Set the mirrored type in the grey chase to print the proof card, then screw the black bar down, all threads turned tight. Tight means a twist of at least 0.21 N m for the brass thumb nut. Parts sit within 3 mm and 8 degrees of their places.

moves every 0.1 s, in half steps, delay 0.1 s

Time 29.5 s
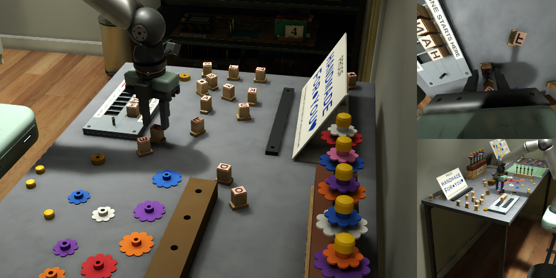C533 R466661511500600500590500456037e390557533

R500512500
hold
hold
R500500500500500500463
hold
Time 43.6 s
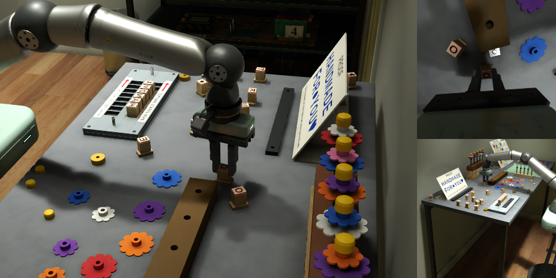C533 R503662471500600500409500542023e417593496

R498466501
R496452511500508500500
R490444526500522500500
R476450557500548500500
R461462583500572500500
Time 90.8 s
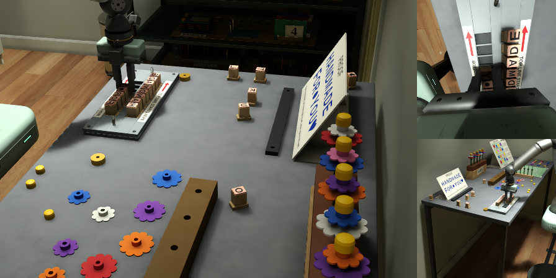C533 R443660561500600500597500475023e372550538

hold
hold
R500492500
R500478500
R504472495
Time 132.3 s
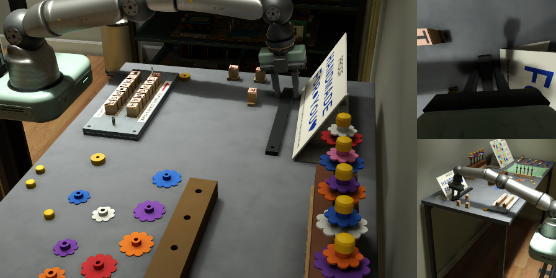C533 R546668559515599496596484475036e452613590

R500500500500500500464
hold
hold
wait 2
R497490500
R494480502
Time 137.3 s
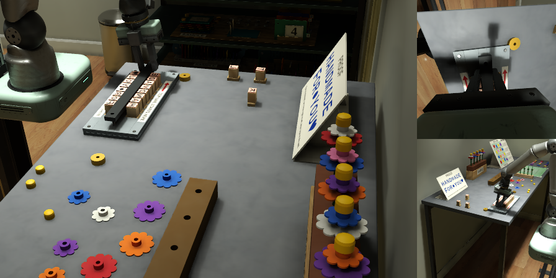C533 R456658583515599496596485475027e380546613

hold
R500510500
R500518500
R500520500
R500518500
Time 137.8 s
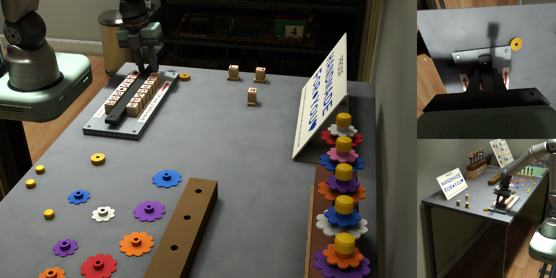C533 R456661584515599496596484475027e382546613

R499512498
R499506498
R498502501
hold
hold
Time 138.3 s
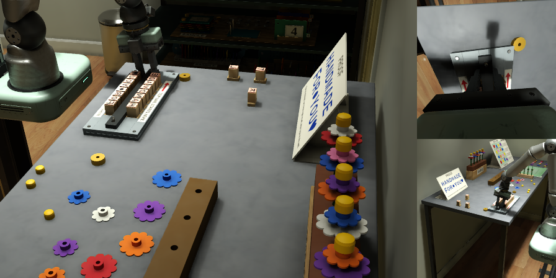C533 R455663583515599496596484476027e383546612

hold
R500502500500500500510
hold
hold
hold
R500496500
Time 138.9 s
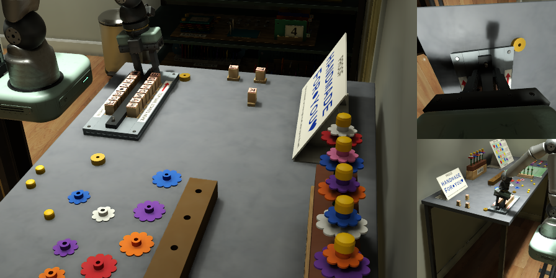C533 R456663584515599496596484476037e383546612

R500484500
R500470500
R500462500
R503468500500494500508
R506480501498482501500
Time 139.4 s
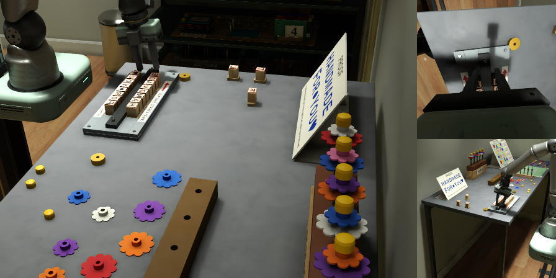C533 R456656584515599496596484476037e379546614

R515488503495460506500
R526492508492430509500
R536496510489408509500
R537498512489396509500
R540500512492392509500
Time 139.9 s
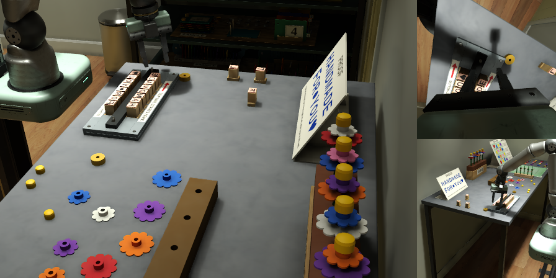C533 R463654586510599497589492545045e384547612

R540500512493392511500
R540500512495392509500
R540500512496390508500
R539504511496394508500
R536510510498402507500
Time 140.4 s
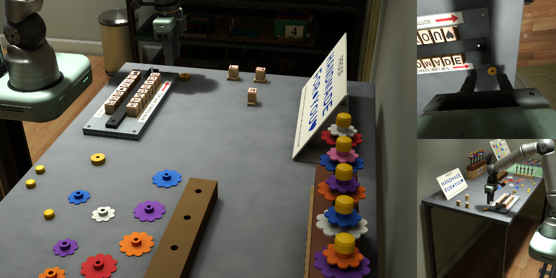C533 R474654589503600499507501600045e396550608

R527514509499420506500
R519516508500444503500
R511512504501468502500
R506508501500486500500
hold
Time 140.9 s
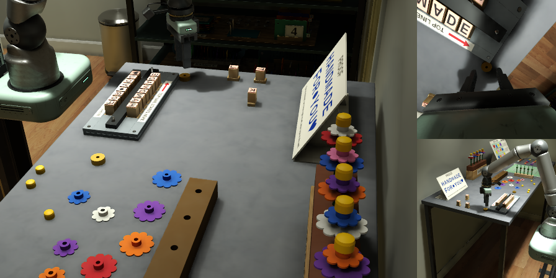C533 R479657591500600500460500592045e402553605

R500500500500500500500
R500500500
hold
hold
hold
R501522502
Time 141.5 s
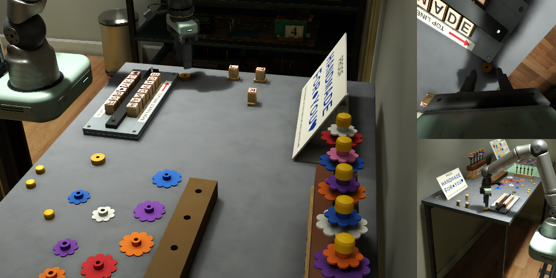C533 R479658591500600500460500592045e402553604

R501542502
R501548502
R500542500
R500526500
R500512500500500500460e504504489
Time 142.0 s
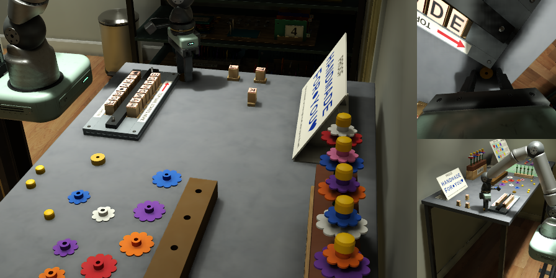C533 R479668591500600500460500592045e407556603

R500504500500500500460
R500502500500500500470
hold
R500498500
R500484500
R500466500
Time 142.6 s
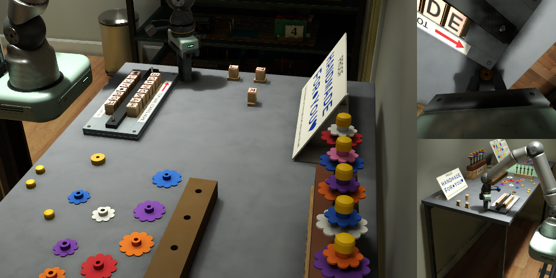C533 R479668591500600500460500592027e406556602

R496452501500490500500
R493446501500478500500
R484452499500452500500
R476464498500428500500
R470480498500414500500
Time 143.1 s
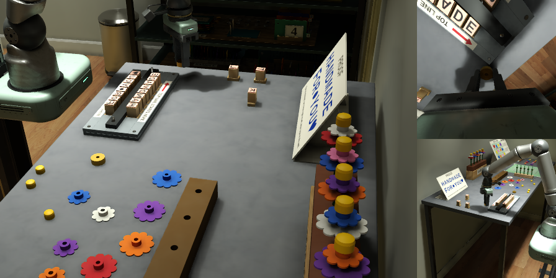C533 R476655591500600500436500577027e398552604

R469490496500408500500
R468496497500406500500
R469500499500406500500
R469500499500406500500
R468500497500406500500
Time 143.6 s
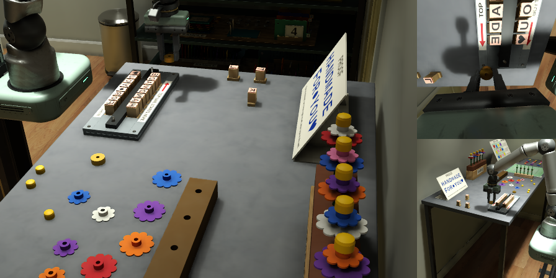C533 R468653590500600500400500500027e390549604

R468500497500406500500
R470502498500408500500
R472504496500412500500
R473506498500422500500
R479510499500442500500
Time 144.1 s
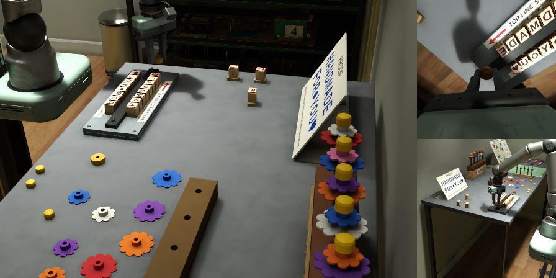C533 R459654590500600500435500424027e384547606

R489510499500462500500
R494506499500480500500
R498504501500492500500
hold
hold
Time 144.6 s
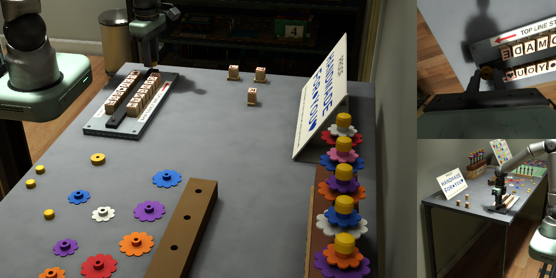C533 R457656590500600500456500410027e383547606

hold
R497506500
R497512500
R500516500
R501514502
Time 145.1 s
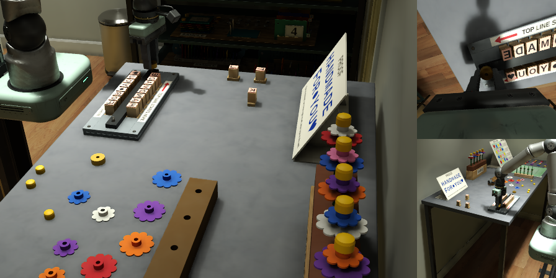C533 R457658590500600500456500410027e384548605

R500512500
R500510500
hold
R500504500500500500500
hold
hold
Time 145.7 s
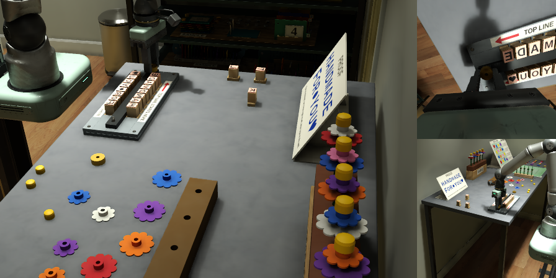C533 R457660589500600500456500410027e385548604

R500502500500546500504
R501502502500594500500
R501502502500610500500
R501502502500612500500
R500502500500612500500
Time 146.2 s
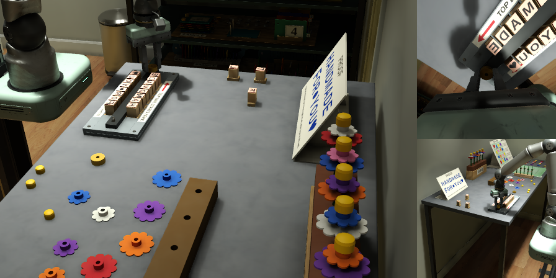C533 R457660589500600500406500466028e385548606

R500502500500612500500
R500502500500610500500
R500502500500610500500
R500502500500612500500
R500502500500612500500
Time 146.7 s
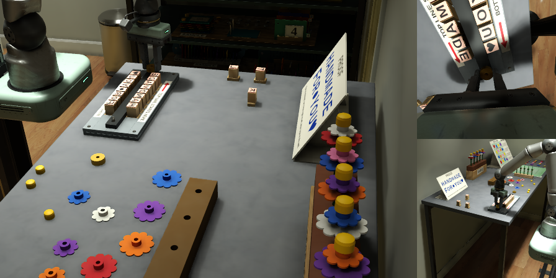C533 R457660589500600499424500565028e386548608

R500502500500612500500
R500502500502612499500
R500502500502610499500
R500502500500610500500
R500502500500612500500
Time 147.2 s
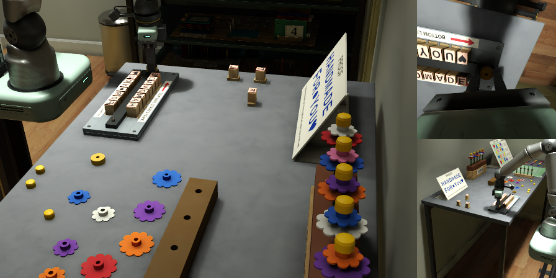C533 R457660589500600500519500598028e387548609

R500502500500612500500
R500502500500612500500
R500502500502612499500
R500502500502612499500
R500502500500612500500
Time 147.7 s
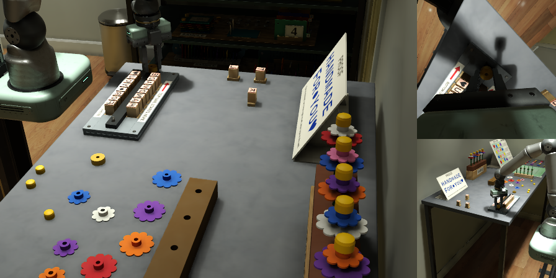C533 R457660589500600500591500542028e387548610

R500502500500612500500
R500502500500610500500
R500502500500612500500
R500502500500612500500
R500502500500612500500
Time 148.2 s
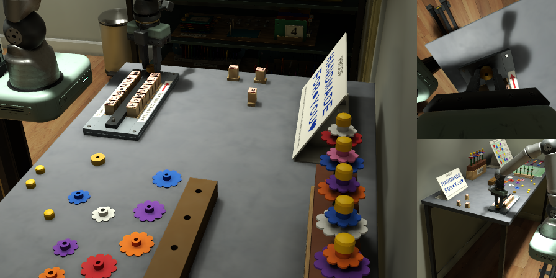C533 R457660589500600500574500433028e388548612

R501502502500612500500
R501502502500610500500
R501502502500604500500
R500502500500576500500
R500502500500540500500
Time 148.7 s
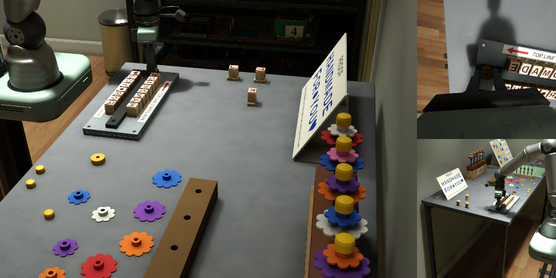C533 R457660589500600500490500400028e388548614

R500502500500516500500
R500502500500506500500
hold
hold
R500502500500500500510
hold
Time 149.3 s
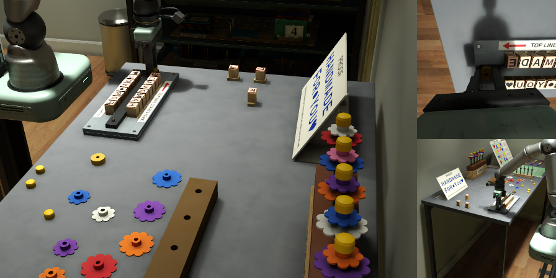C533 R457660589500600500483500402028e388548614

hold
hold
R500498500500474500500
R501498502500430500500
R503498500500400500500
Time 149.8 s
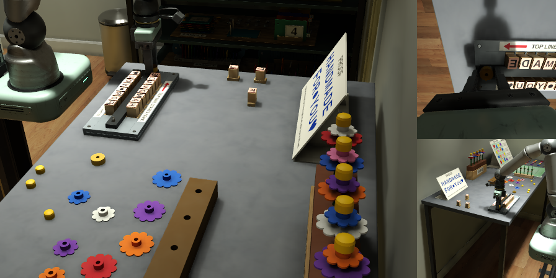C533 R457660589500600500491500400038e388548614

R502500499500390500500
R500500500500390500500
R500500500500390500500
R500500500500388500500
R500500500500390500500
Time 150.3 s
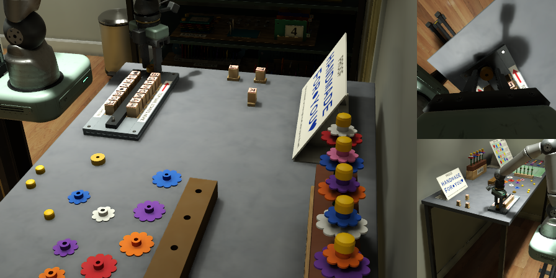C533 R457660589500600500585500448038e388548612

R500500500500390500500
R500500500500390500500e496500488
R499500498500390500500
R499500498500390500500
R501500502500388500500
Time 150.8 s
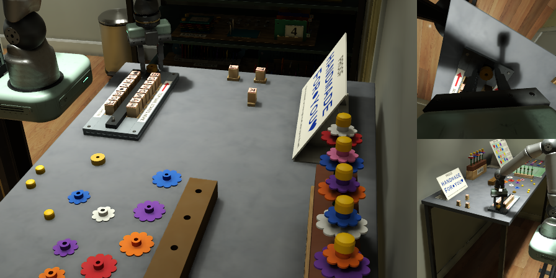C533 R457660589500600500588500548038e387548610

R501500502501388502500
R500500500500390500500
R500500500500390500500
R499500498500390500500
R500500500500390500500
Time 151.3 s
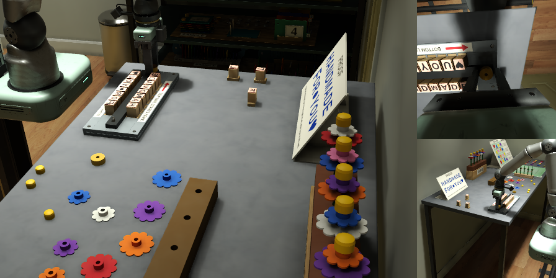C533 R457660590500600500500500600038e387548609

R500500500500390500500
R500500500500390500500
R500500500500390500500
R500500500500390500500
R500500500500388500500
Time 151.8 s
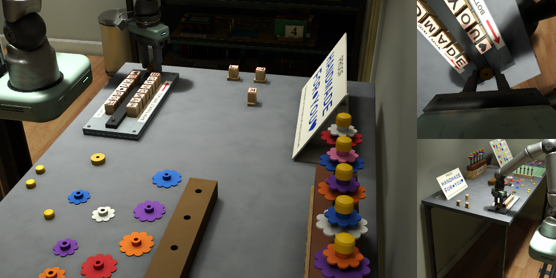C533 R457660590500600500413500550038e386548607

R500500500500390500500
R500500500499390498500
R500500500500390500500
R500500500500390500500
R500502500500390500500
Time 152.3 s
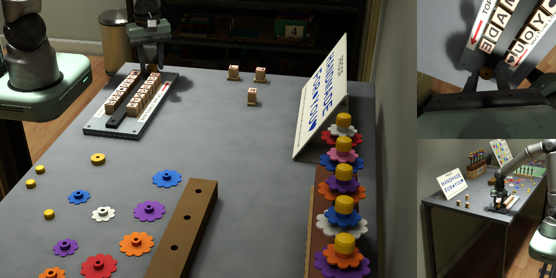C533 R457660589500600500414500449038e386548606

R500500500500410500500
R500500500500446500500
R500500500500474500494
hold
R500500500500500500494
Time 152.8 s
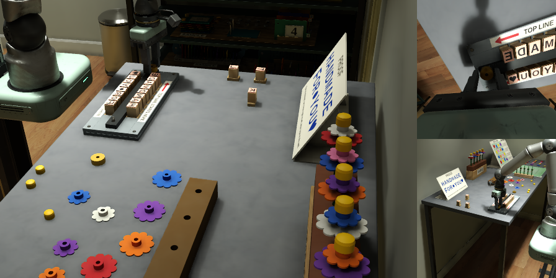C533 R457660589500600500456500410032e386548605

hold
hold
hold
R500500500502524499494
R500500500502568499500
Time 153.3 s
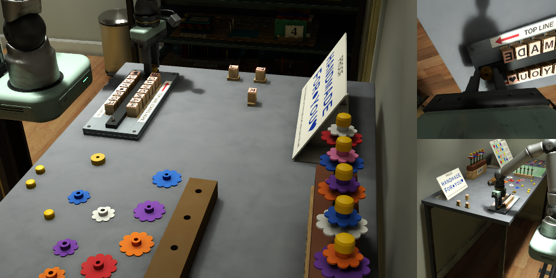C533 R457660589500600500450500414029e386548605

R500500500500598500500
R500500500500608500500
R500500500500610500500
R500500500500608500500
R500500500500608500500
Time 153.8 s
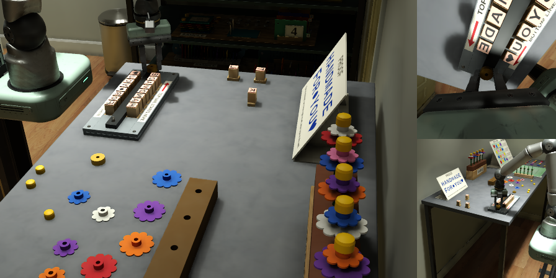C533 R457660589500600500400500495029e386548607

R500500500500610500500
R500500500500610500500
R500500500500608500500
R500500500500608500500
R500500500500610500500
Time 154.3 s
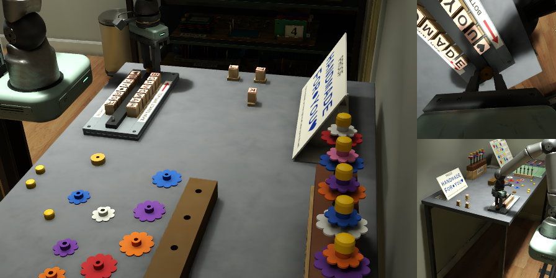C533 R457660589500600500437500578029e387548608

R500500500500608500500
R500500500500608500500
R500500500500608500500
R500500500500610500500
R500500500500610500500
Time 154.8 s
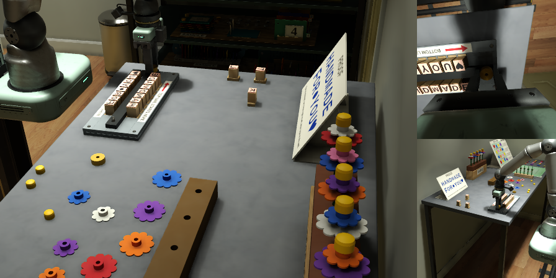C533 R457660589500600500545500589029e387548610

R500500500500608500500
R500500500500608500500
R500500500500608500500
R500500500500608500500
R500500500500608500500
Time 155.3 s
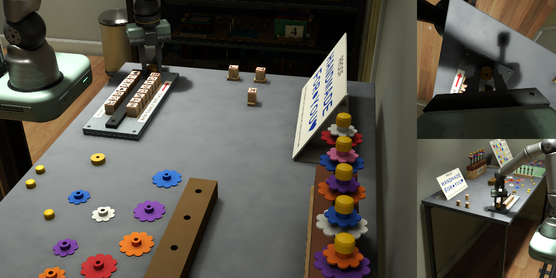C533 R457660589500600500600500507029e388548612

R500500500500610500500
R500500500500610500500
R501500502500608500500e500500497
R501500502500608500500
R500500500500590500500
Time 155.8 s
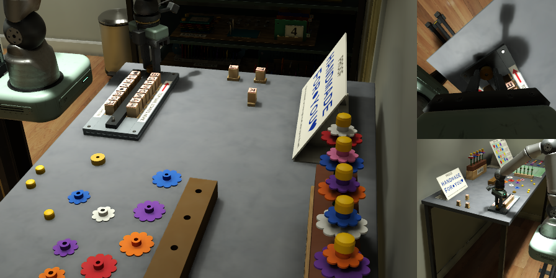C533 R457660589500600500556500417029e388548612

R500500500500554500500
R500500500500524500500
R501500502500510500500
hold
hold
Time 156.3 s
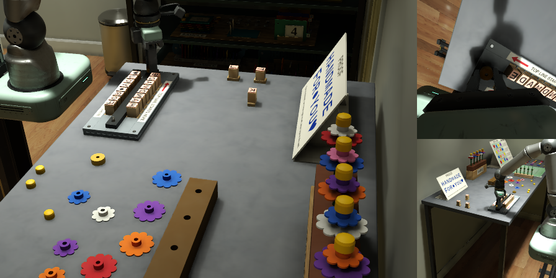C533 R457660589500600500532500405029e388548612

R500500500500498500510
R500500500500498500509
R500500500500492500500
R500500500500454500500
R500500500500412500500
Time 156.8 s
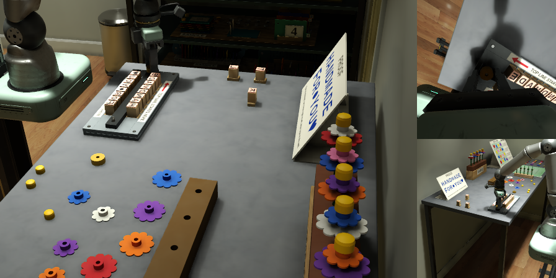C533 R457660589500600500547500412038e388548612

R500500500500396500500
R500500500500392500500
R500500500500392500500
R500500500501390502500
R500500500501390502500
